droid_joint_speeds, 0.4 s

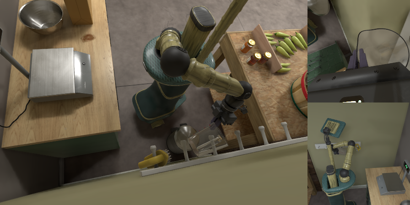R joints -52 53 81 114 94 -82 -4, 42 497 270, 34 35 -87, 13 90 42, 6. Torso joints 829. Camera 478 523 1004, -27 -29 -92, -92 37 15

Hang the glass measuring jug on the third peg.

[0.00, 0.07, -0.07, -0.06, -0.09, 0.04, -0.05, 1.00, -0.003]
